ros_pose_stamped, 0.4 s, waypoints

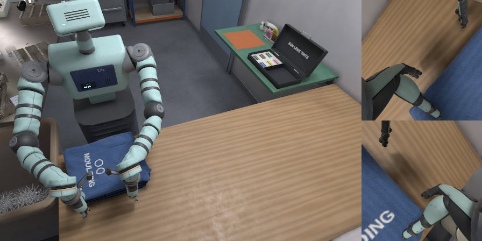R 558 -152 86, -62 -3 -78, 78 5 -62, 81, tips 13 -11 103, 18 85 105, 4 89 105. L 563 39 86, -62 3 -79, -79 4 62, 81, tips 13 11 103, 18 -89 104, 3 -90 105. Base. Camera 1014 66 985, -61 25 -75, 35 94 3
right_pose: {position: {x: 0.5584, y: -0.1525, z: 0.0857}, orientation: {x: -0.648, y: -0.687, z: 0.237, w: 0.227}}
right_gripper: {position: 0.0806}
right_thumb: {thumb_x: 0.0129, thumb_y: -0.0109, thumb_z: 0.1031}
right_index: {index_x: 0.0176, index_y: 0.0854, index_z: 0.1054}
right_middle: {middle_x: 0.0036, middle_y: 0.0894, middle_z: 0.1053}
left_pose: {position: {x: 0.5634, y: 0.0389, z: 0.0862}, orientation: {x: 0.649, y: -0.687, z: -0.237, w: 0.225}}
left_gripper: {position: 0.0806}
left_thumb: {thumb_x: 0.0127, thumb_y: 0.0107, thumb_z: 0.1032}
left_index: {index_x: 0.0179, index_y: -0.0890, index_z: 0.1043}
left_middle: {middle_x: 0.0031, middle_y: -0.0898, middle_z: 0.1055}
base: {forward: 0.0000, left: 0.0000, turn_left: 0.000}

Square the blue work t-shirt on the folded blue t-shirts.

right_pose: {position: {x: 0.5699, y: -0.1529, z: 0.1101}, orientation: {x: -0.670, y: -0.705, z: 0.169, w: 0.160}}
right_thumb: {thumb_x: 0.0130, thumb_y: -0.0109, thumb_z: 0.1031}
right_index: {index_x: 0.0178, index_y: 0.0889, index_z: 0.1039}
right_middle: {middle_x: 0.0034, middle_y: 0.0889, middle_z: 0.1052}
left_pose: {position: {x: 0.5744, y: 0.0402, z: 0.1108}, orientation: {x: 0.670, y: -0.705, z: -0.170, w: 0.159}}
left_thumb: {thumb_x: 0.0127, thumb_y: 0.0107, thumb_z: 0.1034}
left_index: {index_x: 0.0179, index_y: -0.0889, index_z: 0.1043}
left_middle: {middle_x: 0.0029, middle_y: -0.0899, middle_z: 0.1050}
base: {forward: 0.0002, left: 0.0000, turn_left: 0.000}
